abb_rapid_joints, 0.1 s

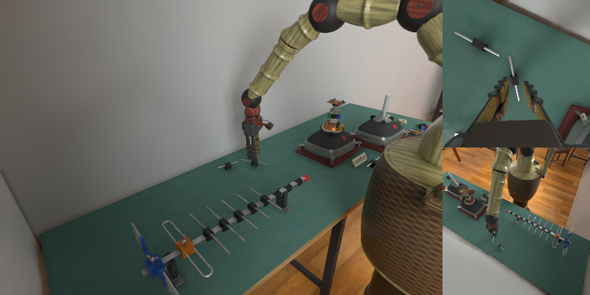R joints -11 42 39 62 -12 36 -2, 699 100 830, 5 -12 -99, 40 -91 13, 34. Torso joints 321. Base. Camera -126 794 1432, 75 -47 -47, -55 -83 -5
MoveAbsJ [-11.4,41.9,39.0,61.7,-12.4,36.0,-2.5], vmax, fine, tool0;
g_MoveTo 34.0;
Set_torso [320.8];
Set_base [0.0,0.0,0.0];

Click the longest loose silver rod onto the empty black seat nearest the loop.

MoveAbsJ [-8.8,43.6,37.1,60.8,-2.2,37.7,-13.8], vmax, fine, tool0;
